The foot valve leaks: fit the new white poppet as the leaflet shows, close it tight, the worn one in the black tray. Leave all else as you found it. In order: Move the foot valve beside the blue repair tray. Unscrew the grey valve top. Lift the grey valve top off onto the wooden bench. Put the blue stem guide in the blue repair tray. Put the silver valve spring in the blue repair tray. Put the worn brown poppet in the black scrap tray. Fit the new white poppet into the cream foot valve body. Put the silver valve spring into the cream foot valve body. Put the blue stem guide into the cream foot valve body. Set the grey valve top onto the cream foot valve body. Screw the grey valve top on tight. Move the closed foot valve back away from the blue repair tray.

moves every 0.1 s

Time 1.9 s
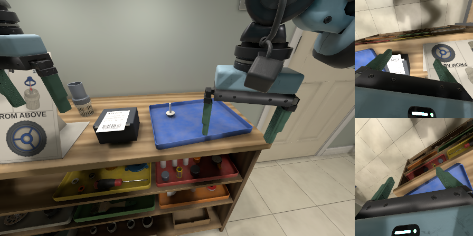C534 R530547298500600500402500520110e594511258 L430538309500600500402500520110e375518267 E511533

hold
R500499500 L500498500
R500495500e500502502 L500495499e500497500
R500490499e499501504 L500490499e500492500
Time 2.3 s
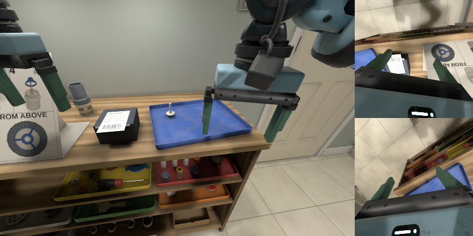C534 R530547298500600500402500520110e594512259 L430537310500600500402500520110e375518268 E511533

R500485499e498497503 L500486499e500487499
R499482500e498492501 L500482500e501482498
R500479500e497488500 L500479500501500500500e501479497
R500475500501500500500e496486500 L500475500e502477498
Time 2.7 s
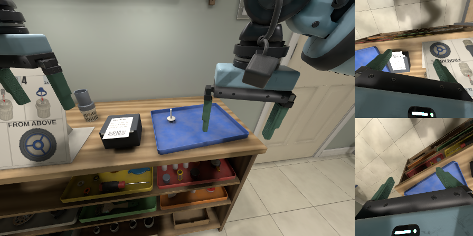C534 R531547301500600500402500520110e593518262 L430537312500600501402500520110e376520270 E511533

R500474499e496484499 L500473500e503476498
R500477500e496484499 L500477500e502477498
R500480500e497484499 L500480500e501479498
R500479500e497482499 L500478500e501478498
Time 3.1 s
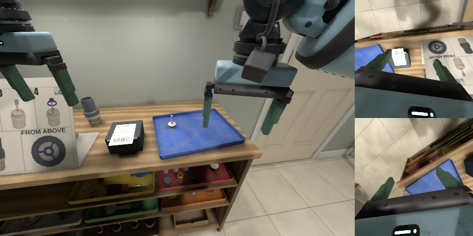C534 R532546303500600501402500520110e593521265 L431537315500600501402500520110e378520272 E511533

R500478500e496482499 L500478500e502478498
R500479500e496483499 L500480500e501480498
R500480500e497483499 L500480500e501480498
R500480501e497482499 L500479500e501479498
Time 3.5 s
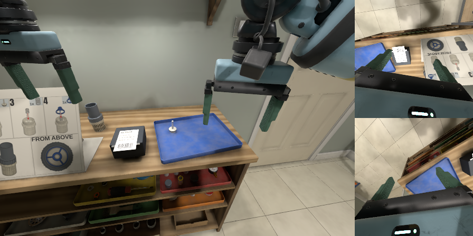C534 R532546306500600501402500520110e592522267 L432537317500600501402500520110e379520273 E511533

R500479500e497481498 L500479500e501478498
R500480500e497482498 L500480500e501480498
R500480500e497483499 L500480500e501480498
R500479500e497482499 L500479500e501479498
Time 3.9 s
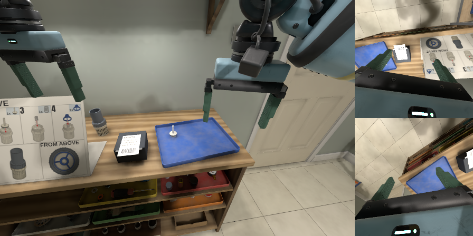C534 R532546308500600501402500520110e591522268 L432537319500600501402499520110e380518274 E511533

R500479500e498481498 L500479500e501479499
R500477500e497479498 L500477500e501477498
R500477500e497479498 L500476500e501477498
R500475500e497478497 L500475500e502476498
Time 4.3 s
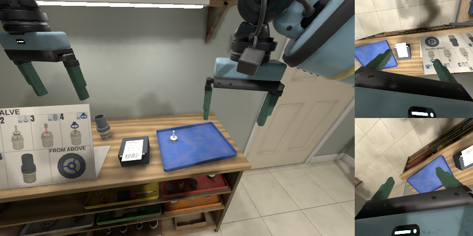C534 R533546311500600501402500520110e591525270 L433537323500600501402500520110e381520277 E511533

R500477500e497478497 L500477500e501478498
R500478499e497478496 L500478500e501478498
R500478499e497478496 L500478500e501479498
R500476500e496477495 L500477500e501477497
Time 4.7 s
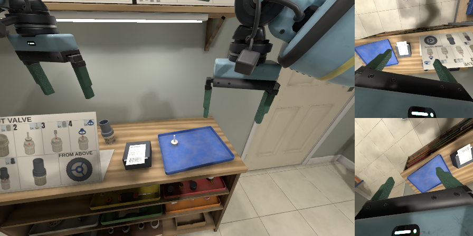C534 R534547315500600501402500520110e590526273 L433538327500600501402500520110e383521280 E511533

R500477500e496477495 L500476500e501477497
R500479500e496477494 L500478500e501478497
R500483500e496479493 L500482500e501481497
R500487501e496482493 L500487501e501483497
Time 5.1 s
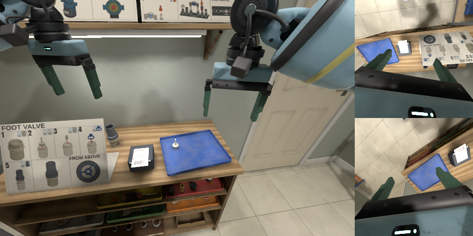C534 R535551322500600501402500520110e590529277 L435541333500600501402499520110e385523286 E511533

R500493501e497489496 L500493502e501488498
R500498501499500500500 L500498502499500500500
R501503501 L500502501
hold
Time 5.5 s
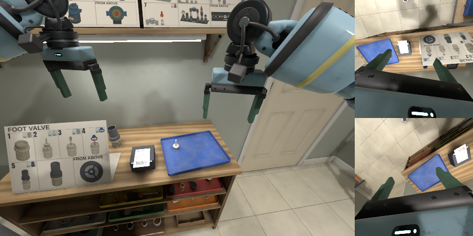C534 R536554324500600499402500520110e589529278 L435544336500600500402500520110e386524287 E511533

hold
hold
R500498500
L501502500
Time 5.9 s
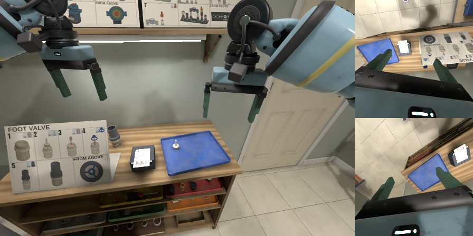C534 R536553324500600500402500520110e589529278 L435544336500600500402500520110e386523287 E511533

L503510499e497499497
L505521498e494499494
L508532497e492499492
L510541496
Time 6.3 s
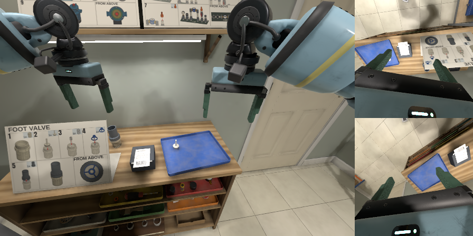C534 R536554324500600500402500520110e589529278 L438555335499600500402499520110e384524286 E511533

L512545496
L512550495
L512549495
L512547495e498513503
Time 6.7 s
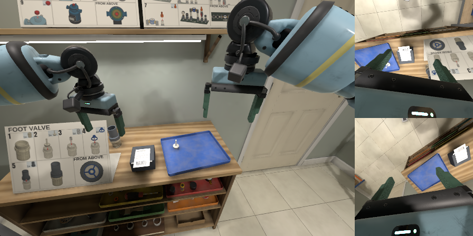C534 R536554324500600500402500520110e589529278 L443577333500600500402500520110e382531287 E511533

L511544496
L510537497
L507528497
L504516498
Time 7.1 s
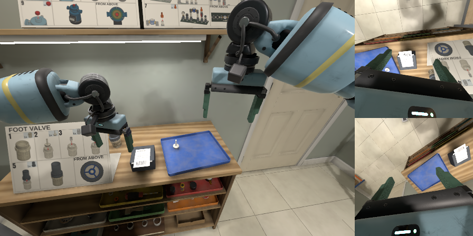C534 R536554325500600500402500520110e589529278 L447591331500600500402500521110e382536289 E511533

hold
L500501500
hold
hold
B501501499
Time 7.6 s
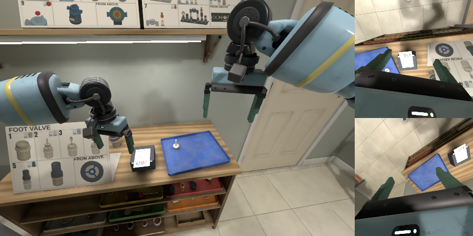C534 R536554325500600500402500520110e589529278 L447592331500600500402500521110e382537289 E511533

B503504495
B508510489
B513516482
B517522476
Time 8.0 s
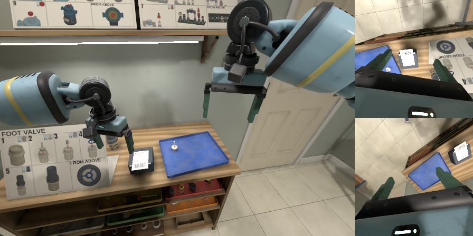C533 R536554325500600500402500520110e589529279 L447592332500600501402500521110e382537290 E511533

B520526471
B524530467
B527532464
B528534462
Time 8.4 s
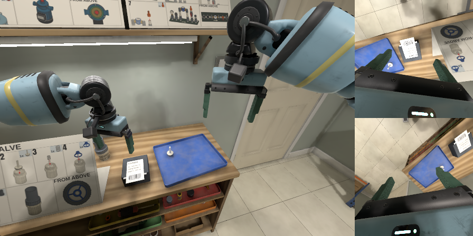C533 R536554325500600500402500520110e589529279 L447592332500600500402500521110e382537289 E511533

B528535461
B528534461
B527533463
B525530465
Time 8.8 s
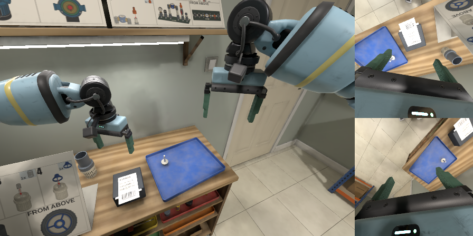C534 R536554325500600500402500520110e590529278 L447592331500600500402500521110e382537289 E511533

B522528468
B519524473
B515518480
B510513486
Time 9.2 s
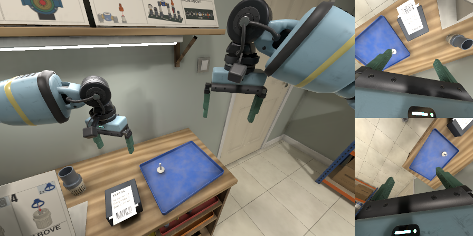C534 R536554324500600500402500520110e590529278 L447592331500600500402500521110e383537289 E511533

B506507492
hold
hold
hold
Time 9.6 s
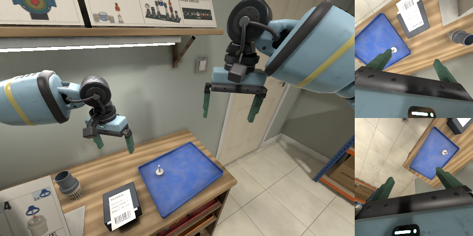C534 R536554325500600500402500520110e589529278 L447592331500600500402500521110e382537289 E511533

hold
hold
hold
hold
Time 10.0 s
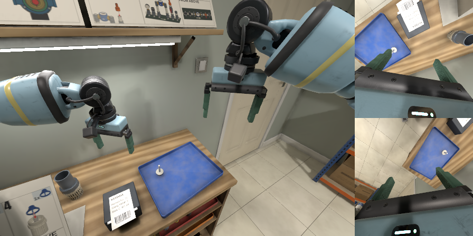C534 R536554325500600500402500520110e589529278 L447592331500600500402500521110e382537289 E511533

hold
E504507
E517528
E533554
E544571
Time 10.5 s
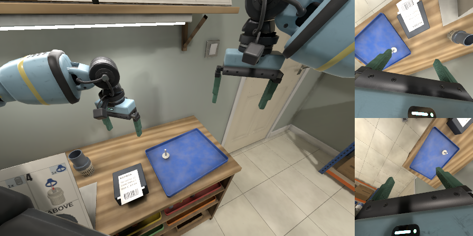C541 R544550322500600500404500528110e594526272 L456589336500600500404500529110e388533299 E516541

E541566
E527543
hold
hold
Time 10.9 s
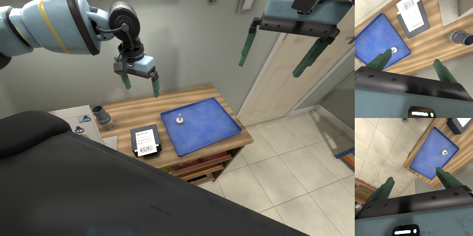C552 R555545318500600500408500539110e599521262 L470584343500600500408500540110e397529314 E523551

hold
hold
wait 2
R498509500503506504500e510501494 L492503501500487500500
R497519500505513508500e520502487 L484506502500472500495
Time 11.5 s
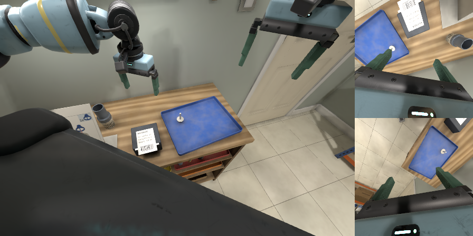C552 R555548318496600503411495545110e600521261 L468585343500600500404500527110e397529314 E523552

R497525499506518511500e526509484 L477509502500460500500
R496526498507520513500 L473510502500453500496
R495529498507520514500 L470512503500450500500
R495527499506520514500 L470512503500449500497
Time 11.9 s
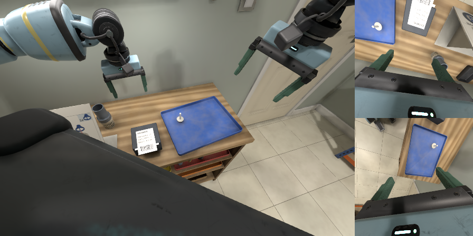C552 R553560317480597516430475567110e611528254 L456589344500600500409500459098e388532309 E523552

R495528499504520516500 L470512503500448500500e480506484
R495528499503519516500 L471511503500449500497
R496528499503518517500 L471511503499449500500
R496527499502518517500 L470512503499449500497
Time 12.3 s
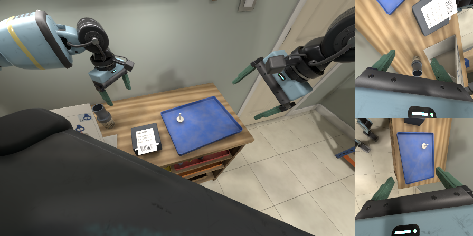C552 R551572317464589529460458581110e620540247 L443594346500600500463500407092e380536302 E523552

R496527499501518518500 L470511503500449501500
R496527499501517519500 L471511503500449501496
R496527498500516519500 L471512504500448500500
R496526498499516519500e510526478 L471511503500449500497
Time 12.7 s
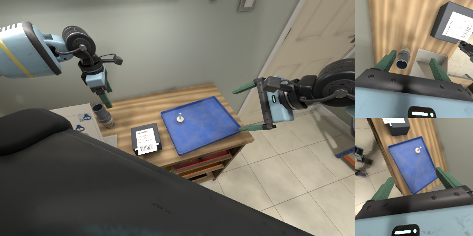C552 R549583317450577540495451587110e626552238 L430599347500600500538500408085e374540295 E523552

R496527498499515520500e509526478 L470511503500449500500
R496527498498514521500e507527478 L471511503500449500497
R497528498497514521500 L471513503499449501500
R497524499497513521500 L472510503500452501500
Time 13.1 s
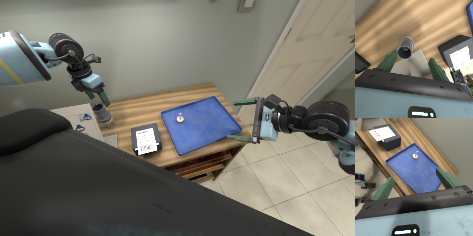C552 R548593316439563549524456586110e629564229 L419603349500600500587500451082e369543289 E523552

R496527498496511522500 L476510502500460500500
R497527498496511523500 L483506502500470500500
R497526498495510523500 L491503501500484500500
R496527498495509523500 L498501501500495500497
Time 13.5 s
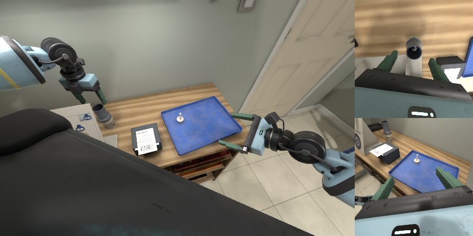C552 R546606315429542557553478582110e628576221 L411606349501600500600499495081e367545286 E523552

R494531500495507522500 L501500500500500500497
R491536502495506521493
R487539507496505515500 L500500500
R485538510498503509494
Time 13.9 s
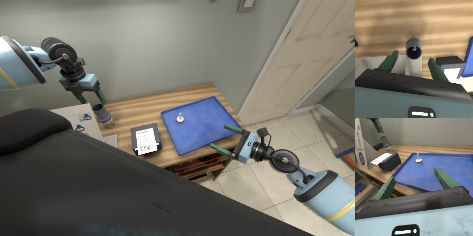C552 R542622318425526561562498578100e619594216 L412606349500600500600500495079e367545286 E523552

R487530510
R491520507
R495509504500500500500 L500500500
hold
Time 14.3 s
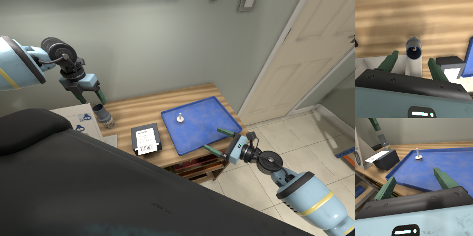C552 R538629320424524561563500578100e611603217 L412606349500600500600500494079e367545286 E523552

hold
hold
hold
L500508500500500501500
L501516500500500501495
